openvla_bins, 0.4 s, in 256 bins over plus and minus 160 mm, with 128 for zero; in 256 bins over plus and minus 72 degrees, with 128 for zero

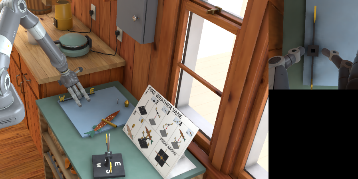R -355 25 2118, 26 69 67, 51 49 -71, 46, tips 0 -36 175, 30 122 159, 0 34 178, -30 125 157. Base. Camera 1979, 7 -84 -54

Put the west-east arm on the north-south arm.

127 137 134 128 128 128 77 128 128 128 128 128 128 128 128 128 128 128 128 128 128 128
